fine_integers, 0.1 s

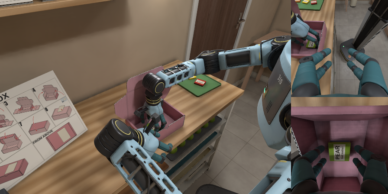R 502 29 42, 0 0 -100, 87 -49 0, 70, tips 19 -43 131, 19 43 131, -19 43 131, -19 -43 131. L 409 216 165, -33 -63 -70, -89 46 0, 40, tips 19 28 131, 19 -28 131, -19 -28 131, -19 28 131. Base. Camera 309 592 659, 30 -73 -61, -93 -38 1
50188,2893,4236,27134,15807,-43,6988,1872,-4286,13077,1857,4322,13105,-1857,4315,13102,-1857,-4295,13118,40905,21553,16536,12490,-20631,5274,3951,1872,2779,13108,1857,-2792,13104,-1857,-2808,13114,-1857,2798,13114,0,0,0

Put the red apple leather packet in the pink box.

49822,2258,9707,27096,15880,-36,7352,1872,-4478,13077,1857,4517,13106,-1857,4511,13101,-1857,-4488,13118,40884,21524,16553,12499,-20641,5263,3989,1872,2782,13111,1857,-2840,13138,-1857,-2841,13120,-1857,2841,13103,7,15,1
